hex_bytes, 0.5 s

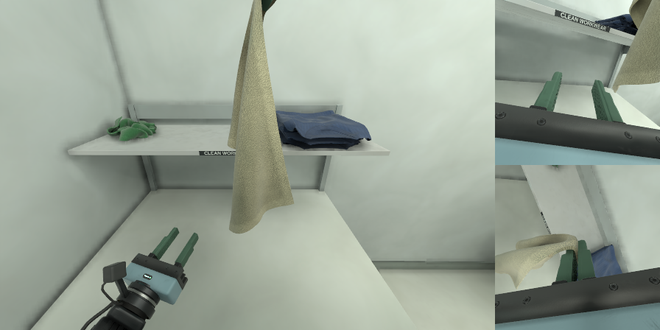R 30 -122 389, -38 57 73, 17 -74 66, 4. L -155 345 313, 30 -13 94, 95 1 -30, 46. Base. Head 0 26. Camera 1440, 0 44 90, 100 0 0

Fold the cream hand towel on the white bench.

7ED7FF8057FE7B46C3F20800800800800800800947800800800800800
